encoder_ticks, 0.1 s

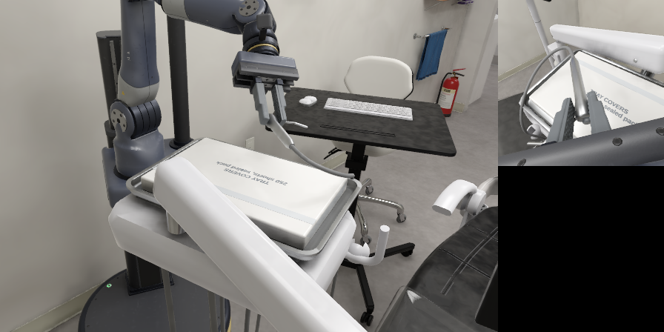R joints -32 16 79 133 -50 51, 583 179 1266, 81 -16 -57, -8 -98 17, 21. Torso joints 537. Camera 1175 -100 1528, -81 33 -48, 36 93 3
1685,2230,2942,3559,1481,2630,21,537

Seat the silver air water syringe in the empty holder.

1672,2236,2911,3571,1473,2510,1,537
